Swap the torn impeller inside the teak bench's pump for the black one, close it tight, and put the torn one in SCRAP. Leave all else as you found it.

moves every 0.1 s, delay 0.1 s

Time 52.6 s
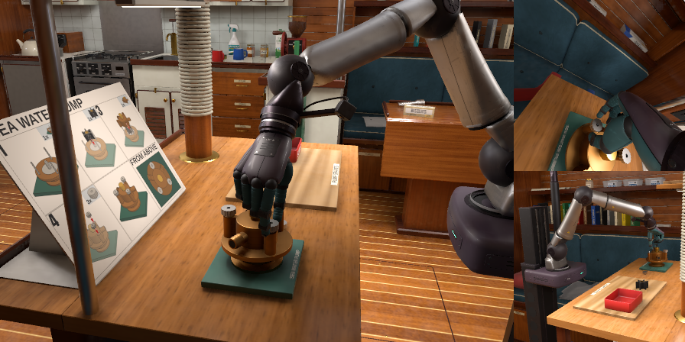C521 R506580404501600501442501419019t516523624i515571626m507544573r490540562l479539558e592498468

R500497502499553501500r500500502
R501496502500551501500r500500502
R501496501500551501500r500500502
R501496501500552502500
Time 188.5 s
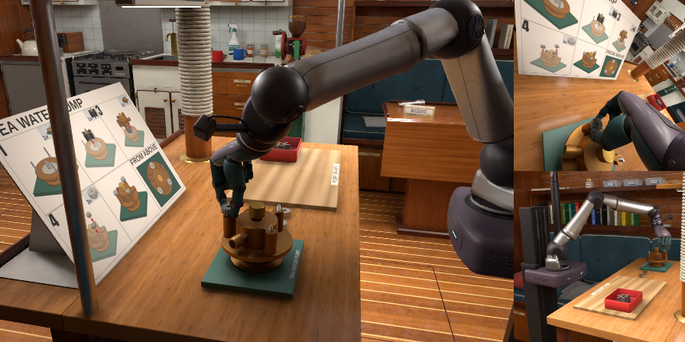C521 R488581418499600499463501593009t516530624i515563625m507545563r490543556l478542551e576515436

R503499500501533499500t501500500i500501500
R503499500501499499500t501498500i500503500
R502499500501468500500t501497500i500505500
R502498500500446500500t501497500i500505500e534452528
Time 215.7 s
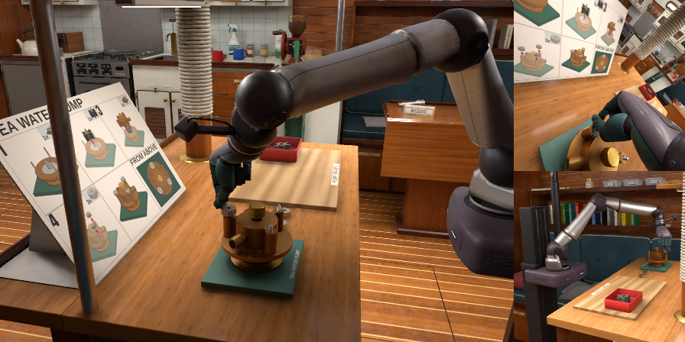C521 R486581420499600501460498592000t526555617i517553624m507545563r490543556l478542551e580513432

Rt493506496
R501499501500500500500t493506496i503479490
hold
Rt493506495
Rt493506495i501481491
Rt494506495i500482491
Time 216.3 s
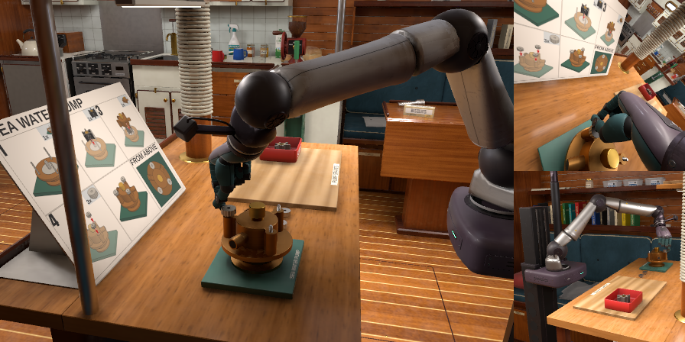C521 R486581420499600501461498592000t528553616i519551624m507545563r490543556l478542551e580513432

Rt493501498i499487494m500500501r500499501l500499501
Rt491486503i495502501m500499506r500499502l501499503
Rt490471506i495520505m500499509r500498505l501498507
Rt492469506i496525505m500499506r500498508l500498505
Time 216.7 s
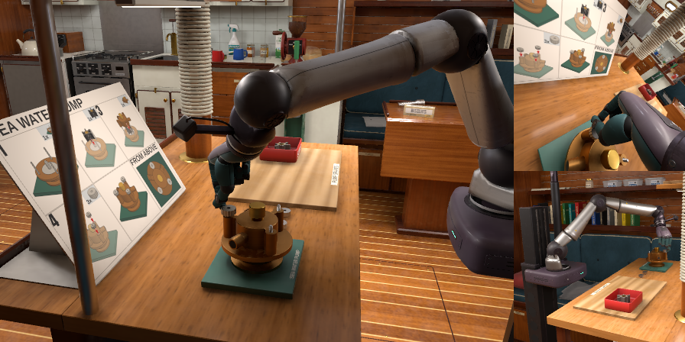C521 R486581420498600501460498592000t526547616i517552624m507544567r490542558l478541553e579513433

Rt490469506i497518502l500499502
Rt487470507m500500502r500500505l500500502
Rt485470506r500500502
Rt481472506m500500502
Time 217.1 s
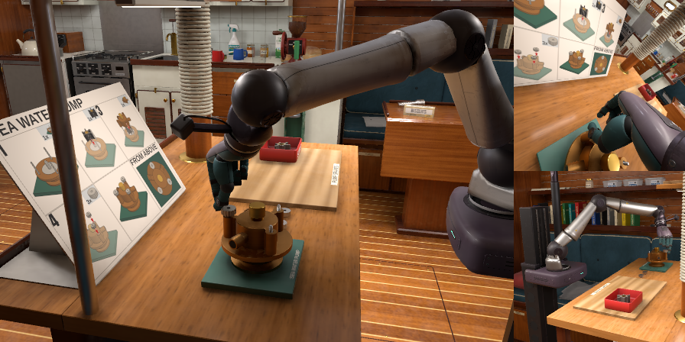C521 R485580422498600501461498592009t526535619i513574628m507544572r490540565l478539557e579513433

Rt480473505m500500502l500500501
Rt477473504
Rt475472503l501500501
Rt473471502
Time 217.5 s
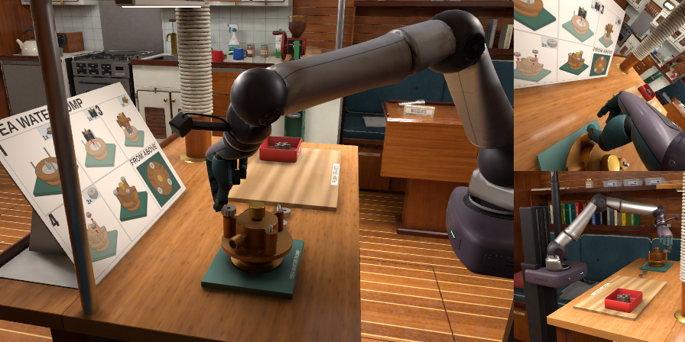C521 R484580421497600501462498592010t525534622i513574628m507543574r490540566l478539559e579513433

Rt471470500
Rt469469499
Rt468467498
Rt466466497
Rt466464496
Rt465462496
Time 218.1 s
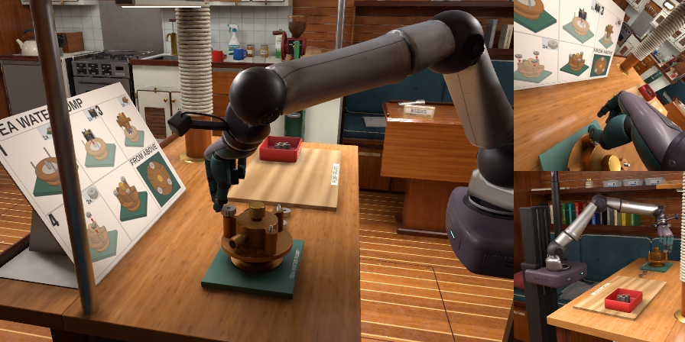C521 R483580421496600501462498592011t522533623i513574628m507544574r490540566l479540559e579514433

Rt465461495
Rt465461494
Rt465462494
Rt466466493
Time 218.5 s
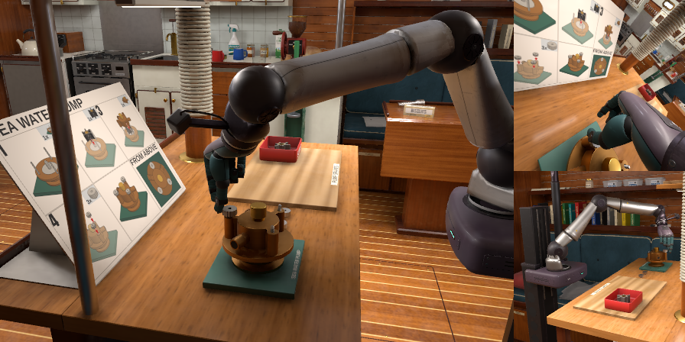C521 R483579421496600501462498593017t520527625i513574628m507544574r490540566l479540559e579513433

Rt467469493
Rt467470493
Rt468472494
Rt468473494
Rt469474494
Rt469475495
Rt470475495
Rt470476495
Rt471476496
R511505497t472476496
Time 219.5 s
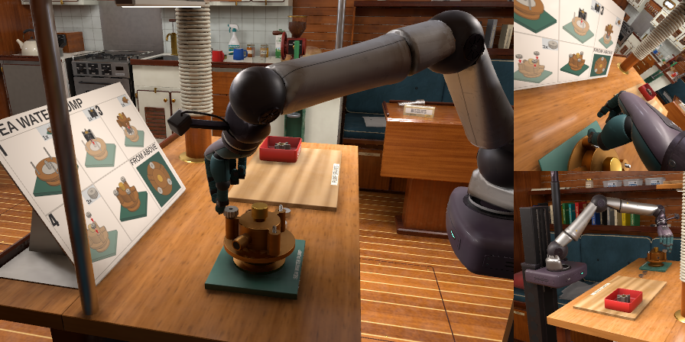C521 R484580421497600501462498593016t521528623i513574628m507544574r490540566l479540559e579513433

Rt471477496
Rt474476497
hold
Rt475476498
Rt477475499
hold
Rt479475499
Rt479474499
